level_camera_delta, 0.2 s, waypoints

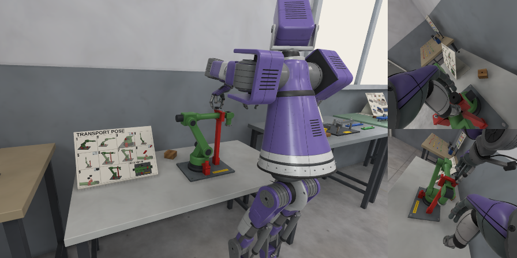R 386 223 1301, 3 100 0, -100 3 -1, 41, tips 15 19 124, 24 75 125, 6 75 126, -10 40 66. L 156 221 1250, 0 100 0, 96 0 30, 33, tips 15 -23 124, 24 -71 126, 6 -71 125, -10 -40 66. Base. Camera 614, 1 29 96, 100 -4 0

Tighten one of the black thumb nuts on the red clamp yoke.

R500500500500500500501t500500500i500500500m500500500r500500499 L500500500500503500490t500495500i500506500m500504500r500500499 B500500500
